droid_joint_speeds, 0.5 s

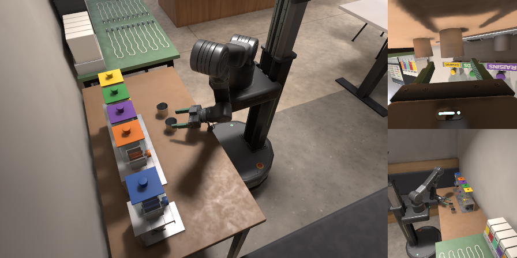R joints -41 72 129 -114 82 20, 439 96 77, 84 -47 -27, 49 87 1, 84. Torso joints 475. Base. Camera 652 853 912, -24 -61 -76, -92 39 -1

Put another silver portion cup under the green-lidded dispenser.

[0.06, 0.07, -0.06, -0.06, 0.03, 0.00, 0.24, 0.000, 0.000, 0.000, 0.000]
